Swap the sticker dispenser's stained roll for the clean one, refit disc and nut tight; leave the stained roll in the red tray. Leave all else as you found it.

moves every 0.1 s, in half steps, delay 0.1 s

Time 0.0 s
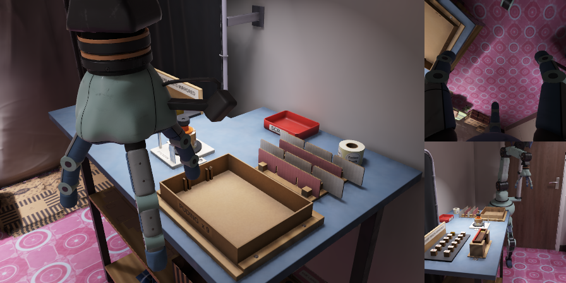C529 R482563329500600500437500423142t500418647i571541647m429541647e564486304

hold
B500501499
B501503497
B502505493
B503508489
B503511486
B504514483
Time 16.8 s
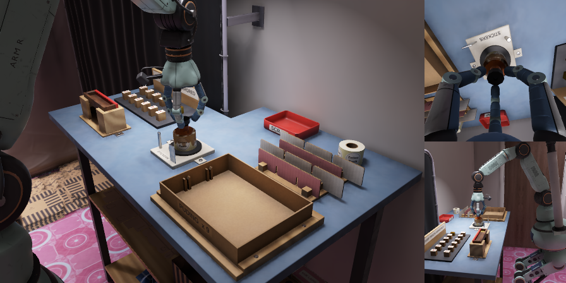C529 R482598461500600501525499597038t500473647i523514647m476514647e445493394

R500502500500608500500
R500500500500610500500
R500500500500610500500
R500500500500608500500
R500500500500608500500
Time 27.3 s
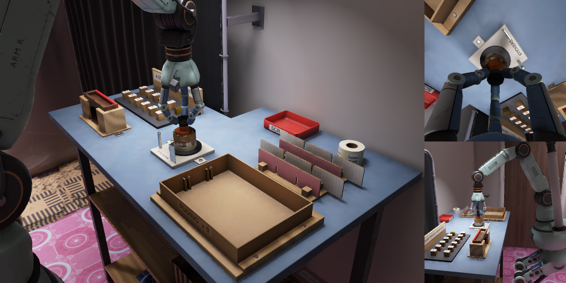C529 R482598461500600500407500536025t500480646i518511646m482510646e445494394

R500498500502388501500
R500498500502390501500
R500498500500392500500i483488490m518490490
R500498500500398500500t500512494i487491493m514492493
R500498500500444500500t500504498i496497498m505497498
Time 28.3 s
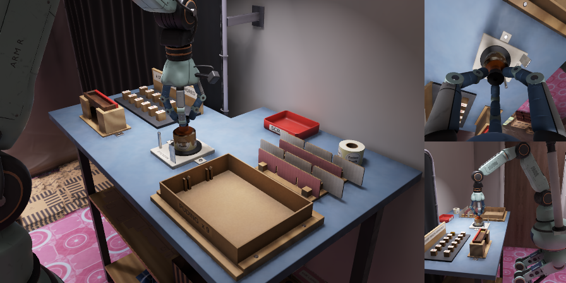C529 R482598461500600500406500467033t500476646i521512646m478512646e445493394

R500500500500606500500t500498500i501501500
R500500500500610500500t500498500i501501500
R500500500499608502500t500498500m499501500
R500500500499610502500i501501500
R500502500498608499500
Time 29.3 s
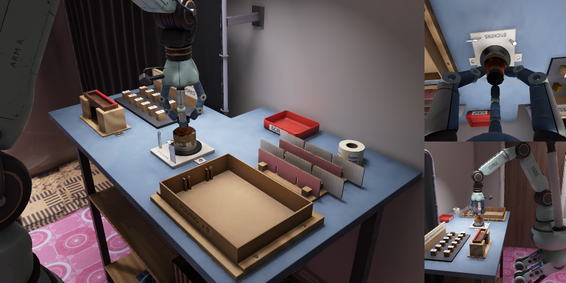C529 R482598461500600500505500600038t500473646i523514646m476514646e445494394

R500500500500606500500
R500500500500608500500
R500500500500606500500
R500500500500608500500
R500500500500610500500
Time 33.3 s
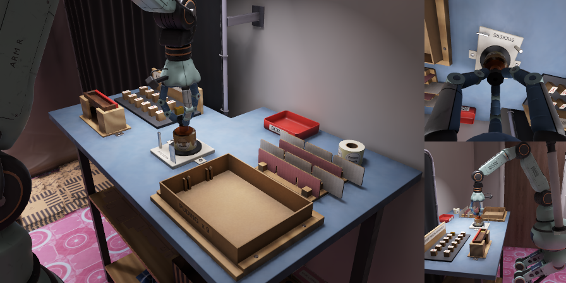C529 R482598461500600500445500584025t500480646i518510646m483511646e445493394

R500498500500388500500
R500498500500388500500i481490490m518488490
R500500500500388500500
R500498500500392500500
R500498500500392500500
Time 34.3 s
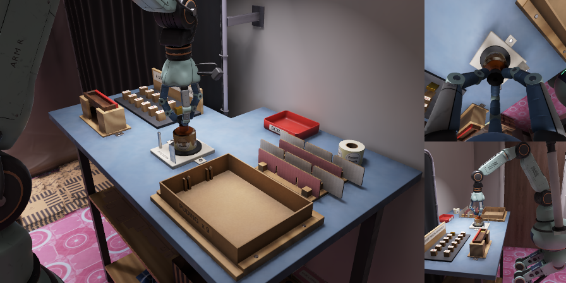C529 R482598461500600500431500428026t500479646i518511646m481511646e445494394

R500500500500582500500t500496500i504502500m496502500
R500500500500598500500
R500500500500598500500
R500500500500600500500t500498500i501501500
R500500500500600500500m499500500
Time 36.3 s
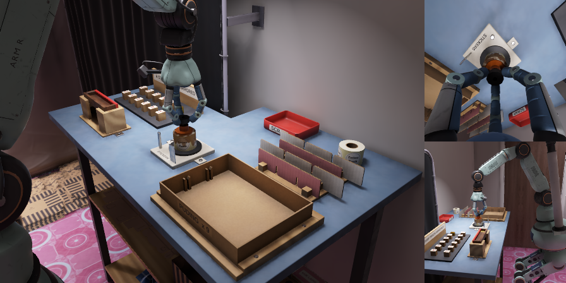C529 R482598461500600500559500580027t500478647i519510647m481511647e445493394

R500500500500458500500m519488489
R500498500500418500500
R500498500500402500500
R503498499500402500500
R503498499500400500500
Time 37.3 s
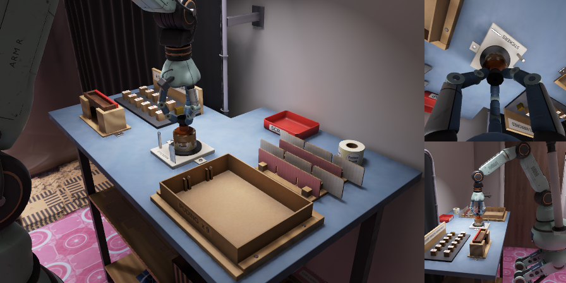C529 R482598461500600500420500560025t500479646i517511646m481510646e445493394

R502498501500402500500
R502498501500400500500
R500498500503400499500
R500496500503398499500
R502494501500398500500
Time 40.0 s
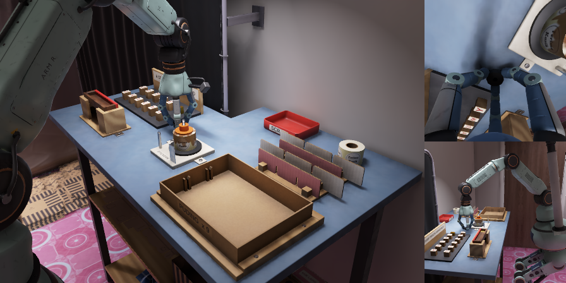C529 R475617491500600500418500443025t500479646i518510646m482510646e449513419

R501514498m520491489
R501508498
hold
hold
R500500500500504500500t500511495i486491492m515492492
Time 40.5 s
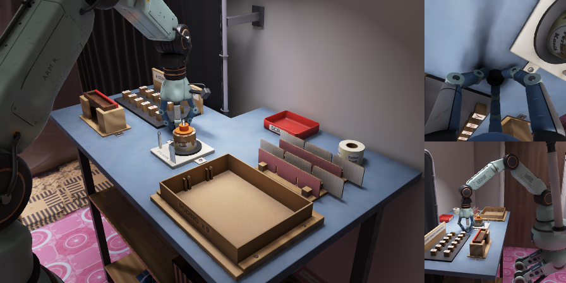C529 R475619491500600500418500443025t500479646i518510646m482511646e449513419

R500500500500508500500t500504499i495497498m505497498
R500500500500508500500t500499500i501501500m499500500
R500496500500508500500t500497500i502502500m497502500
R500482500t500495500i504502500m496502500
R500466500t500499500i502501500m499501500
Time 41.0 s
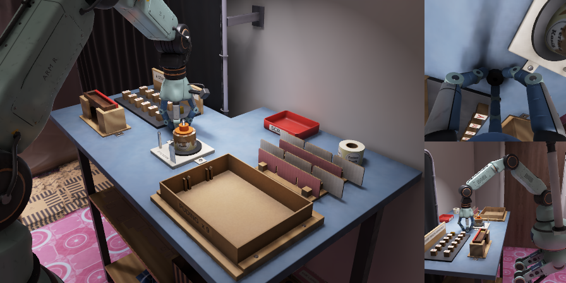C529 R475618491500600500415500448031t500476646i520512646m480512646e449512419

R501446498500498500500t500498500i503501500m498501500
R501430492
R504426478500504500500
R509432461500510500500t500499500
R516448439500514500500
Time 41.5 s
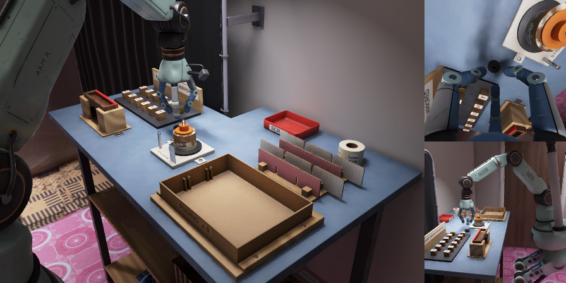C529 R475603488500600501414501449036t500474646i523513646m477513646e447506413

R520464424497514501500
R521476416497514501500
R520486418500514500500
R517498431500512500500
R512510449498510499500
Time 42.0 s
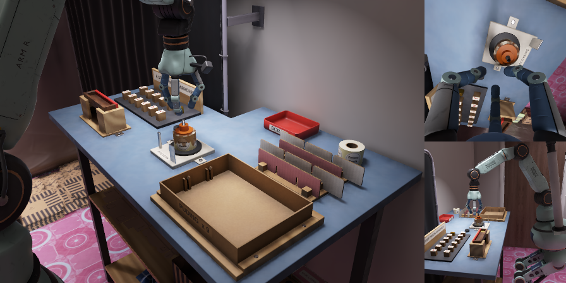C529 R480594468500600501408501460037t500473646i523513646m477513646e445495397

R507524473498506499500
R503532493
R500530500
R500524500t500505500i495497500m504497500
R500516500t500503500i498499500m501499500
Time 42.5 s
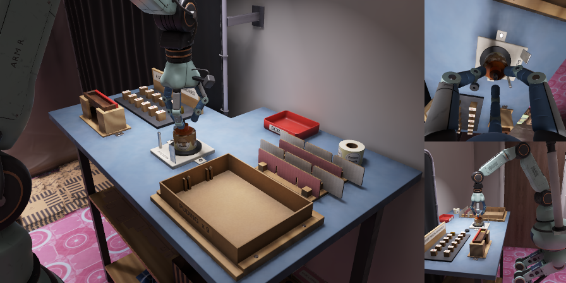C529 R482600461500600500406500465037t500473646i523513646m477513646e445494394

R500512500t500505499i493496498m506496498
R499508502t500504500i496498500m504498500
hold
R500500500t500503501i498499501m502499501
Rt500504501i496498501m503498501
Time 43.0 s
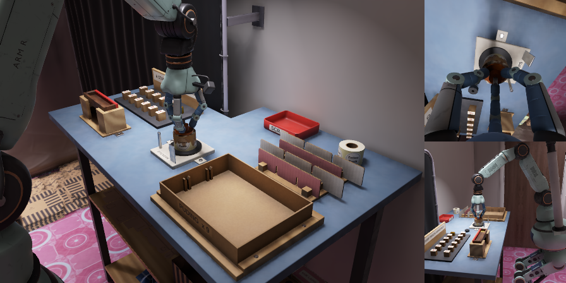C529 R482603461500600500407501465024t500480646i517510646m483510646e446495396

Rt500504500i496498500m503498500
Rt500502499i497498499m502499499
R500498500t500506496i491495495m509495495
R500488500t500511494i486492491m514492492
R500474500t500512494i485491490m515491491
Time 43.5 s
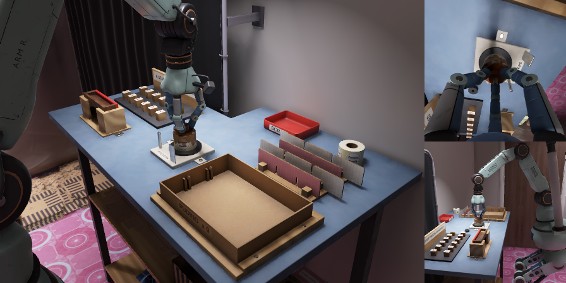C529 R482602461500600500406500465019t500482646i515509646m484509646e446494395

R500460500
R497454501i487492492m515492492
R480464512499504502500
R460478525499510502500
R436496537500512500500
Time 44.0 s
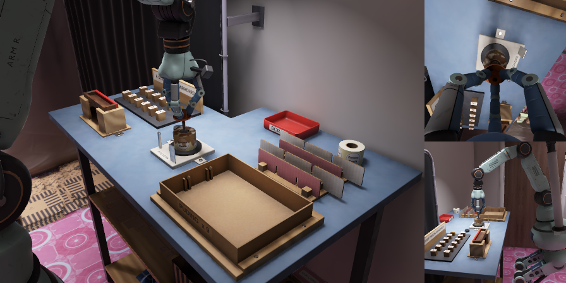C529 R479592463500600500406500467018t500483646i514508645m485508645e443492393

R419512545500514500500
R414524550500516500500
R421536548500516500500
R433556538500516500500
R453574526500516500500
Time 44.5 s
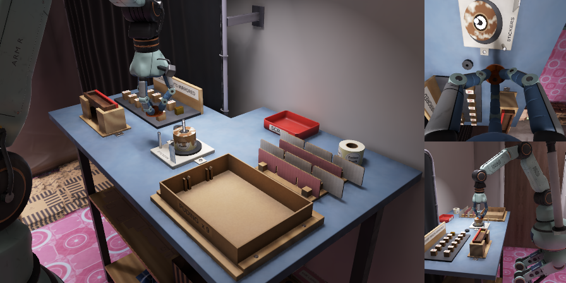C529 R458598475501600500402501480018t500483646i514508645m485508645e439496402

R475576514501514503500
R490570504501510503500
R497552501502506501500
R500530500
R500520500
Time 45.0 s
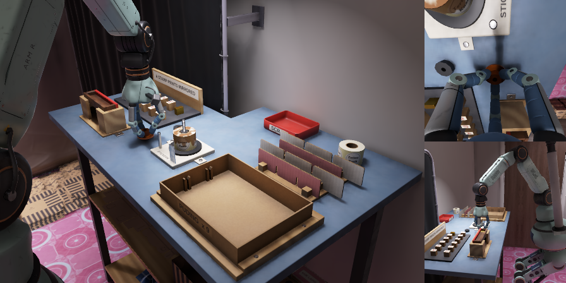C529 R453615478500600500401500490018t500483646i514508645m485508645e440501409

R500512500
R500506500
hold
hold
R500500500500504500500t500506498i493496497m508496497
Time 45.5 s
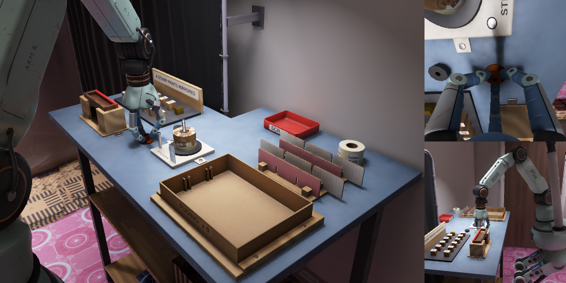C529 R453618478500600500401500490018t500483646i514508645m485509645e440502411

R500500500500508500500t500500501i499500500m501500500
R500498500500510500500t500498500i502501500m498501500
R500494500500508500500t500496500i503502500m496502500
R500482500500504500500t500489500i510505500m491505500
R500466500500502500500t500498500i502501500m498501500
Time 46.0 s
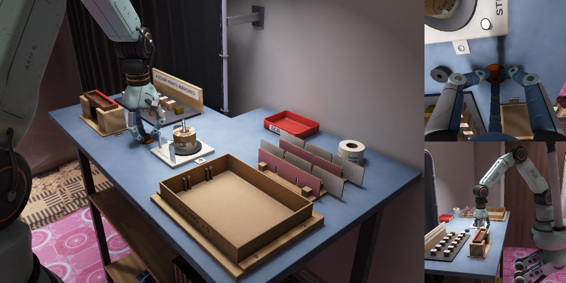C529 R453618478500600501400500496022t500481646i516509646m483510646e440501410

R503444497504504501500t500489500i511506500m490506500
R509426495510508502500t500482500i517510500m484509500
R526422484514516503500
R543428472514522503500t500488500
R562448462513526505500i505503500m495503500
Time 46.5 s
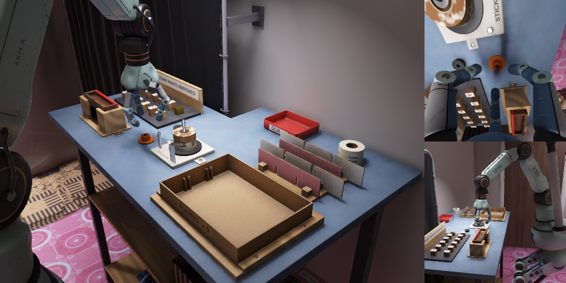C529 R457600476499600509400498506065t500459647i535520646m465520646e439492396

R576466455515528506500
R579480452514528508500
R579486454512528507500
R568498460511524504500
R549516470509518504500
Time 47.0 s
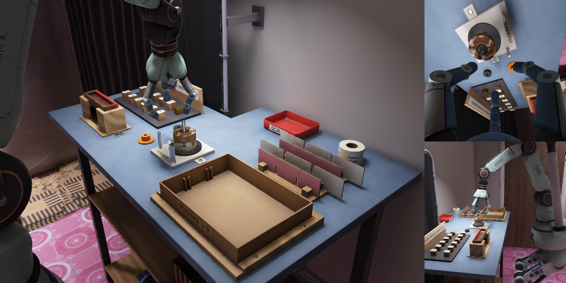C529 R477592464497597523405490531071t500456647i538522646m462522646e441488384

R527542485506510502500
R509566495
R500564500498500499500
R498552499t500506500i495497500m505497500
R500538500t500502500i498499500m502499500
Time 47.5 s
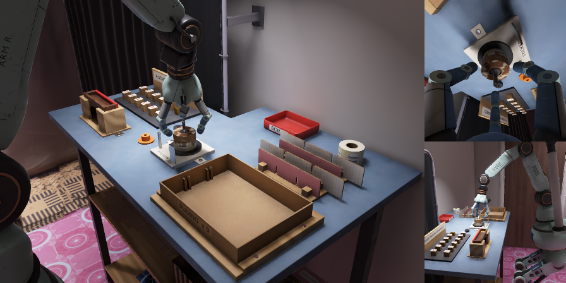C529 R482604461496597526408487536071t500456647i538522646m462522646e445491387

R500526500t500506499i492496499m507496499
R500516500t500505500i496498500m504498500
Ri496498500
Rt500504501i497498501m503498501
Rt500501500i500500501m500500501
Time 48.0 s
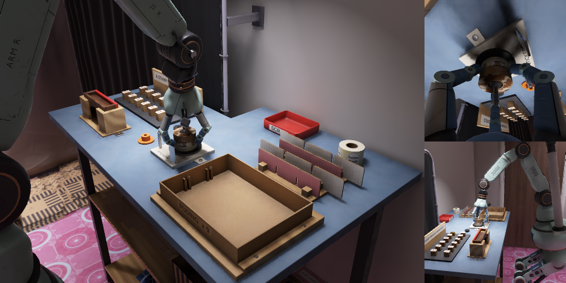C529 R482610461497597526408487536057t500464647i532518647m468518647e447493390

Rt500505498i494496498m507496498
Rt500510497i487492496m513492496
R500498500t500514496i483490494m518490494
R500484500m516491494
R500466500m515492495
R498452499
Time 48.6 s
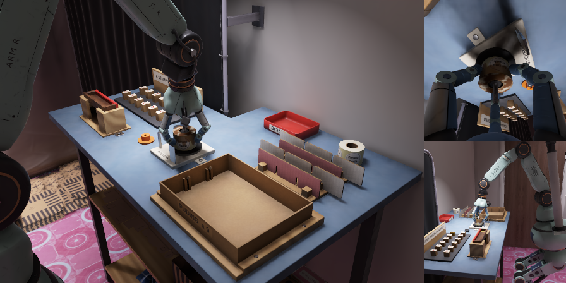C529 R482609461497597526408487536053t500466646i531518646m470517646e446492390

R498440499
R500430500
R504426501
R522444509499508502500
R545466518497518501500
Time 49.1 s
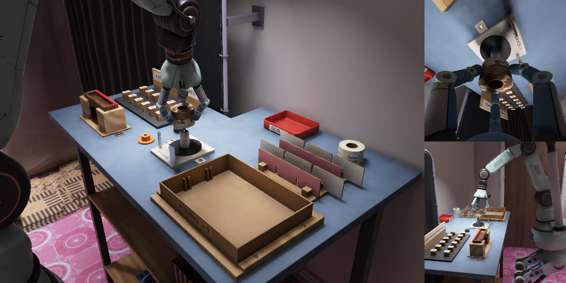C529 R482590461497597526408487537053t500466646i531517646m470517646e441488383

R571492528497530501500
R587508535497540501500
R597512537496546500500
R597512537496548499500
R599514537499548497500
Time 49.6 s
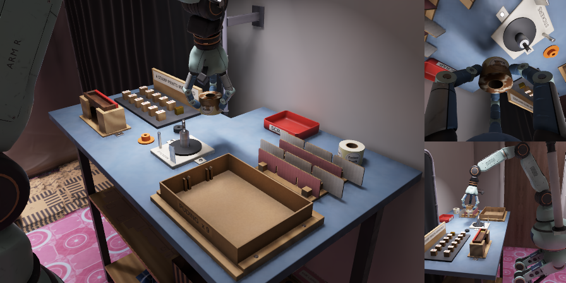C529 R504590469504597522426488566053t500466646i531517646m470517646e452496394

R598514539501548498500
R597514538501548498500
R601514538501548496500
R598514539504546495500
R597516538504544495500
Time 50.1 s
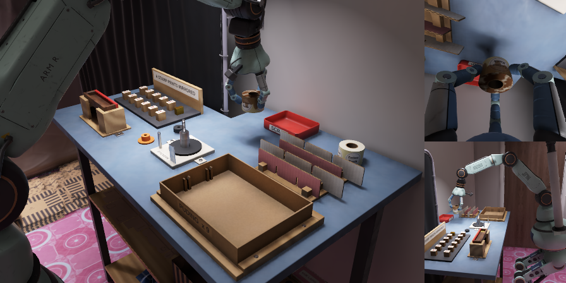C529 R532593479514597518462489592053t500466646i531517646m470517646e467514407

R593526537503536497500
R579538534503522497500
R557546525503512497500
R531544514
R512526507
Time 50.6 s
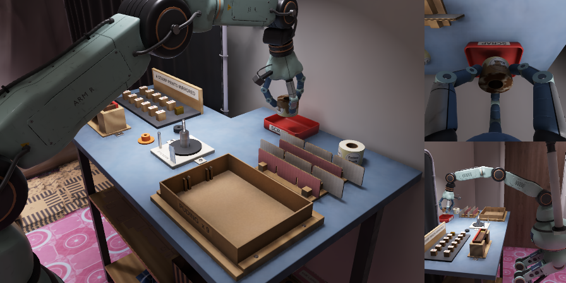C529 R553603487520597516485487598053t500466646i531517646m470517646e478537416

hold
hold
hold
hold
hold
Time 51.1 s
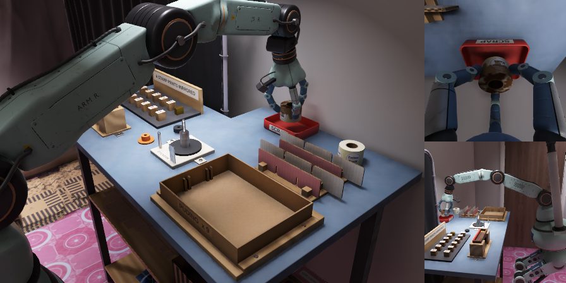C529 R553605488520597516485487598053t500466646i531517646m470517646e478538417

R500504500
R502508501
R502512501
R500512500
R500510500
R500510500
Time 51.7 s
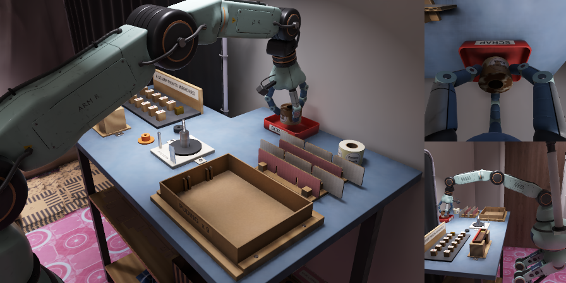C529 R554607488520597516485487598053t500466646i531517646m470517646e479539417

R500512500
R500512500
R500512500
R501510498
R501510498
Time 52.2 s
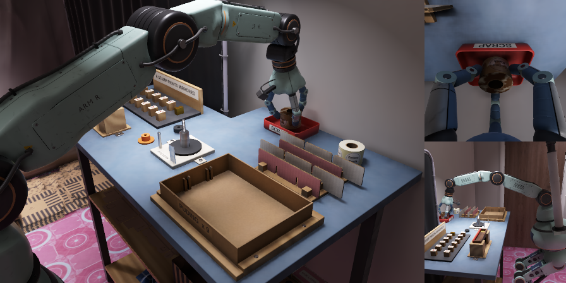C529 R554610488520597516485487598053t500466646i531517646m470517646e479540417

R500510500
R499512502
R500510500
R500510500
R500510500
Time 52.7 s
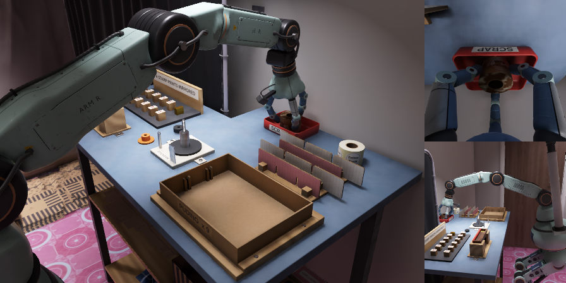C529 R554614488520597516485487598053t500466646i531517646m470517646e479541417

R500512500
R500498500
hold
hold
hold
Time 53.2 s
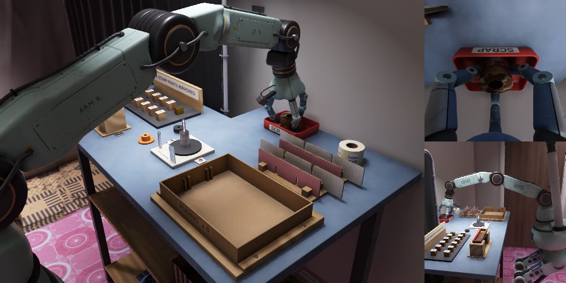C529 R554614488520597516485487598053t500466646i530518646m470517646e479541417

R500500500
hold
R498500499500502500500t500506499i492495498m508496498
R498500499500504500500t500499500i499500500m501500500
R500500500502508501500t500498500i502501500m498501500
R500498500501508503500t500496500i503502500m496502500
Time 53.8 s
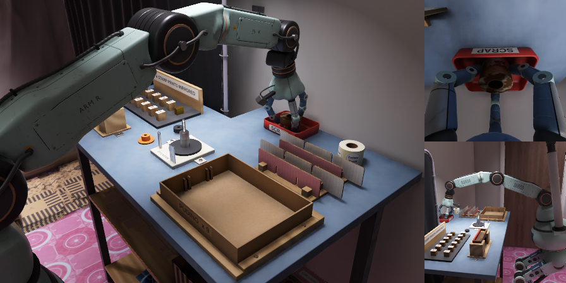C529 R554614488521597516487486598056t500465647i531518646m469518646e479540417

R500492500501506503500t500495500i504503500m495503500
R500484500t500495500i504502500
R500474500i502501500m498501500
R500468500
R504462495498498499500t500496500i503502500m497502500
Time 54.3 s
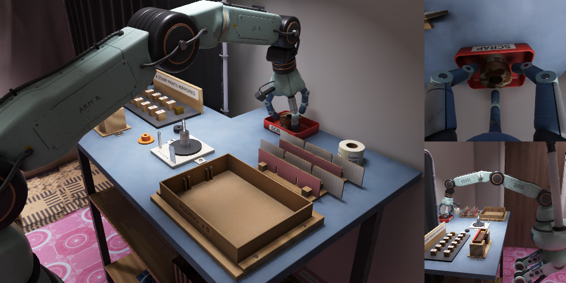C529 R554610488520597516491485599066t500459646i536521646m464521646e479540417

R510454485497494497500
R526458463
R543476440498500499500
R556494423499506502500
R559500416499508502500i501500500
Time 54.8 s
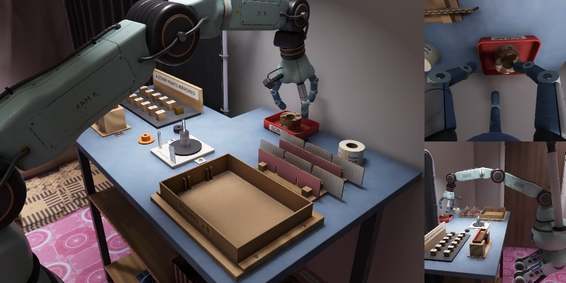C529 R559601480521597515489487599073t500455646i538522646m462522646e481536413

R561500412500510500500
R561500412500510500500
R559502416500508500500
R559504418498508499500
R545512436498508499500
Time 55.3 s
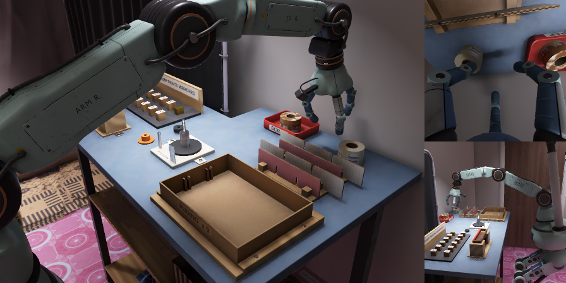C529 R576601456521597513497487599073t500455646i539522646m462522646e488535402

R529528460500506500500
R514530482500504500500
R504516495
hold
hold
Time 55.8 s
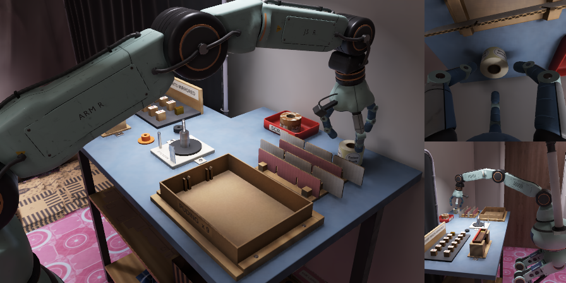C529 R582606446522597512502487599073t500455646i539522646m462522646e492537398

hold
R501512498
R500524496
R499532497
R500532500t500506500i495497500m505497500
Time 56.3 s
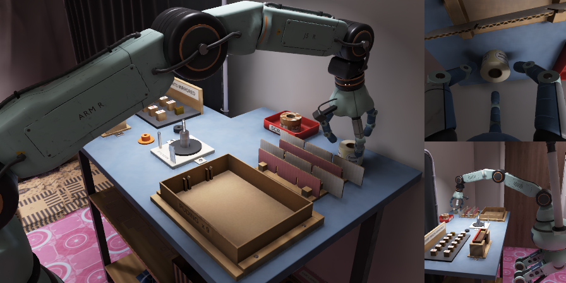C529 R582609445522597512502487599073t500455646i539522646m462522646e492538398

R500528500t500512500i490494500m510494500
R500520500t500509500i493496500m507496500
R500510500t500504499i494497499m506497499
Rt500501500i497498500m503498500
Rt500504499i495497499m505497499
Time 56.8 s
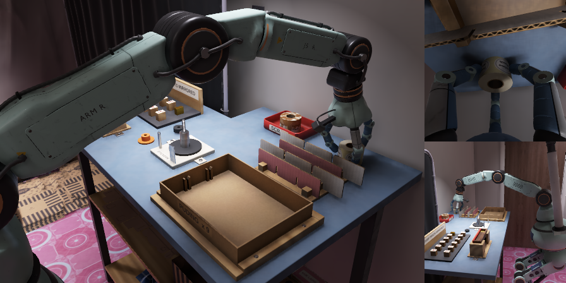C529 R582615445522597512501487599054t500465646i531517646m469518646e492539398

Rt500510498i489494497m511494497
Rt500514496i483491494m517490494
hold
R500498500i484491494
R500486500
R500470500500498500500
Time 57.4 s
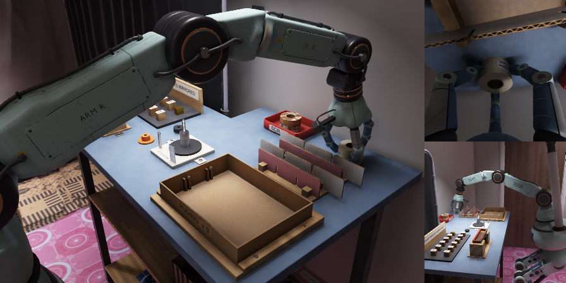C529 R582614445522597512502487599052t500467646i529517646m471517646e492539398

R498444499499488502500
R491422501497478501500
R471416503497474501500
R448428507497472503500
R426452512497472503500
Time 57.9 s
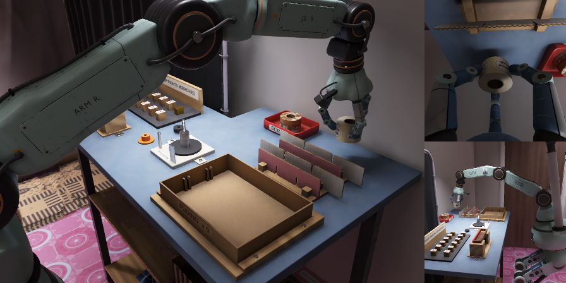C529 R576595446518597514483489598052t500466646i529517646m470517646e488529397

R411474514499470502500
R402486513499470502500
R400490512499470504500
R399492516499470504500
R402494515499470502500
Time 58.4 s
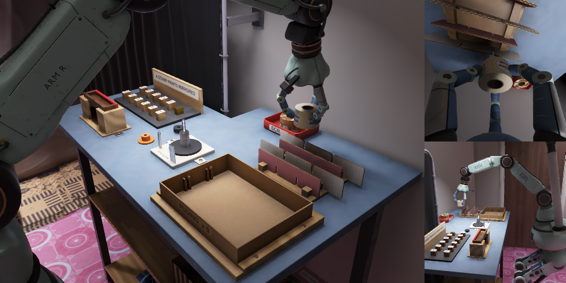C529 R553591450513598517459490590052t500466646i529517646m470517646e474511394

R400494514499468502500
R400494514499468502500
R400494514501470503500
R400492514501470503500
R400492514501470503500
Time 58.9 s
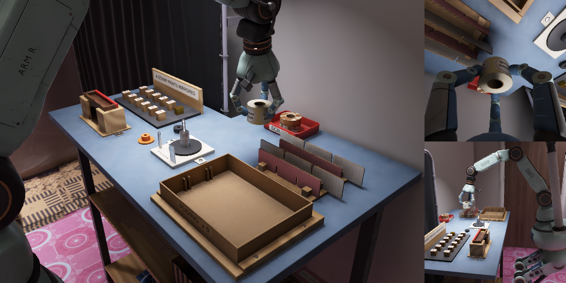C529 R525590454507598520435489575051t500466646i529517646m470517646e459498391

R400494514502468501500m516492494
R403494515502470501500
R402492515502470501500
R400494514502470501500
R407496512504470501500
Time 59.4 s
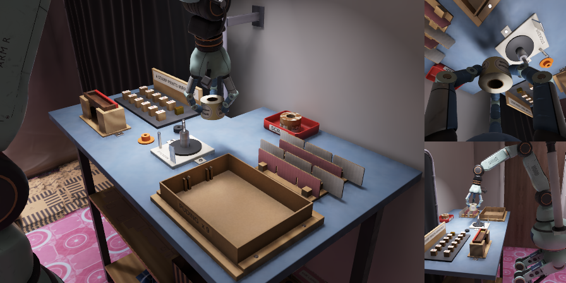C529 R495588459501597523414489550051t500466646i530517646m471517646e444489384

R423504510504474501500
R443516508502480501500
R470530505
R492538503
R500536500
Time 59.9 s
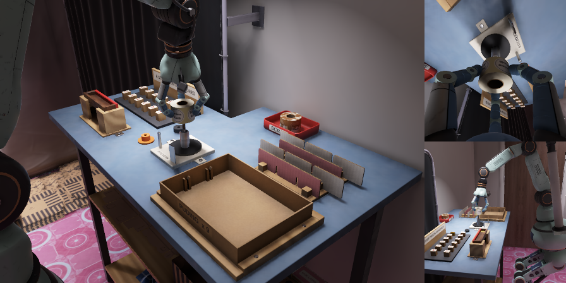C529 R482592461497597524408488537051t500466646i530517646m471517646e441488383

R501528498
R501522498
R502516501
hold
R500502500
